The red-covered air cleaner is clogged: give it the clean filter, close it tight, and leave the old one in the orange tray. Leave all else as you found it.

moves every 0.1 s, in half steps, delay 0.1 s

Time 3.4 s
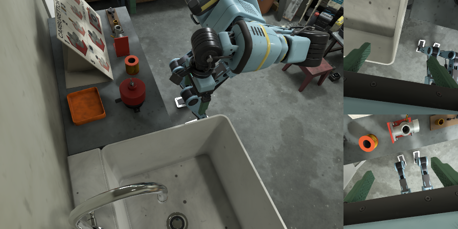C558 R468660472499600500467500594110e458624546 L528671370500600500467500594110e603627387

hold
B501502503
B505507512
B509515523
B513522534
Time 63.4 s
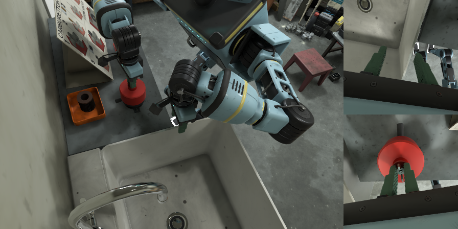C558 R475694399501600500457501590014e444642471 L515679351500600500468500595054e588648338

R500500500502612502500
R500500500502610502500
R500498500502610500500e512474501
R500498500502610500500
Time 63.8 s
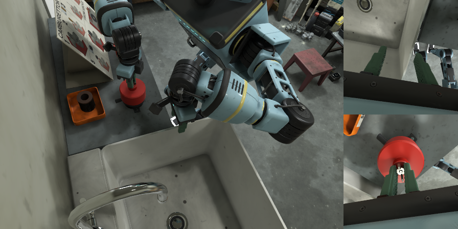C558 R475694399500600500547500588014e447636471 L515679351500600500468500595054e588648338

R500498500502612500500
R500498500500612500500e514470503
R500498500500612500500
R498498500500598500500
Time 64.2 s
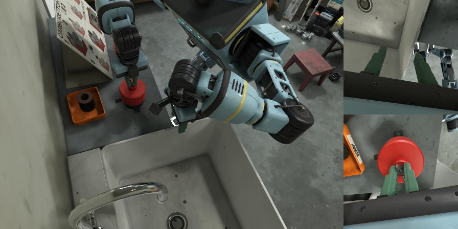C558 R475694399500600500596500527014e450630472 L515679351500600500468500595054e588648338

R498498500502574500500
R498498498502558500500
R498498498500554500500
R498498498500546502500
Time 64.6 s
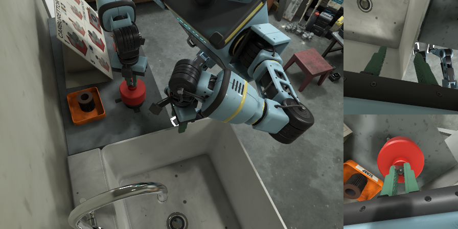C558 R475694399501600500597499475014e451628472 L515679351500600500468500595054e588648338

R498498500500532500500
R498498500500524500500
R498498500500520500500
R498498500500520500500e500502498
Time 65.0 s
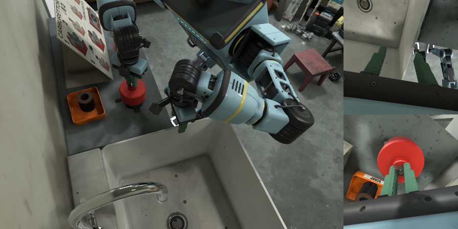C558 R475694399500600500589499455014e452626472 L515679351500600500468500595054e588648338

R498498500500520500500e496508496
R498498500500520500500
R500500500500500500500
hold
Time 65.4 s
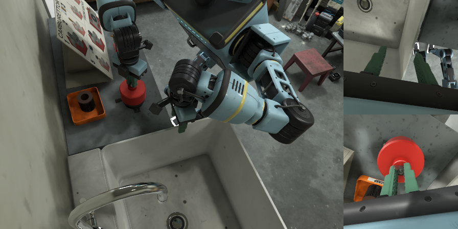C558 R475694399500600500584499446014e451627472 L515679351500600500468500595054e588648338

hold
hold
hold
R500500500500500500532
hold
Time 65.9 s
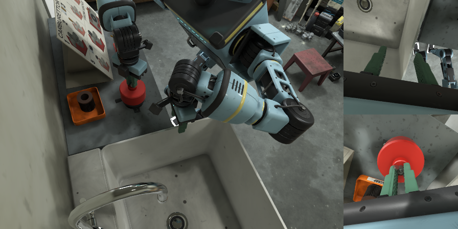C558 R475694399500600500586500448016e451628472 L515679351500600500468500595054e588648338

hold
hold
hold
R500488500
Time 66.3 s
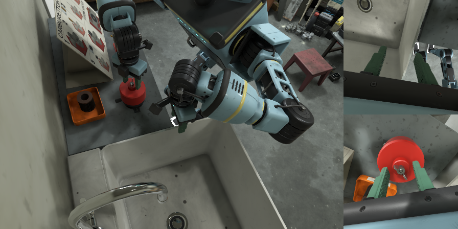C558 R475694399500600500586500448046e451628472 L515679351500600500468500595054e588648338

R500466500
R505446510500496500500e497492512
R511434521500490500500e491494519
R523440541500482500500e482498527
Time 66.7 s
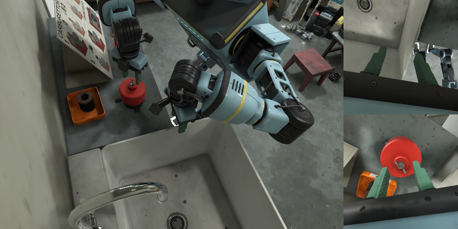C558 R476685400500600500587499450046e451626473 L515679351500600500468500595054e588648338

R534456560500472500500e476500534
R539470574500466500500e470508538
R541474577502464500500e474506538
R537478568502468500500
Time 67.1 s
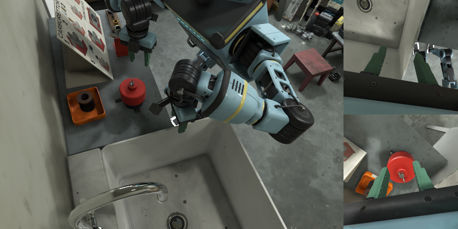C558 R484676416500600500596500473046e445626483 L515679351500600500468500595054e588648338

R529482550500476500500
R518490531502486500500
R507496514502494500500
hold
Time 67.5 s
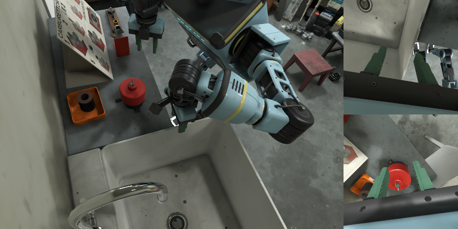C558 R488673423500600500599500485046e444625486 L515679351500600500468500595054e588648338

hold
hold
hold
hold
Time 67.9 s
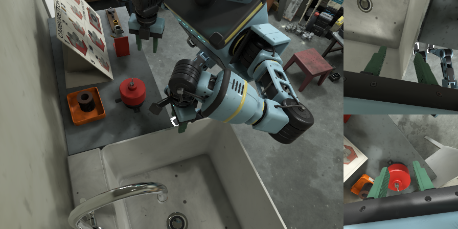C558 R488673423500600500599500485046e444625486 L515679351500600500468500595054e588648338

hold
hold
hold
hold
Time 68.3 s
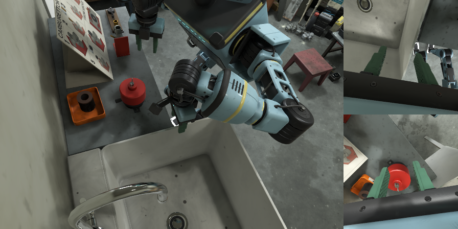C558 R488673423500600500599500485046e444625486 L515679351500600500468500595054e588648338

done
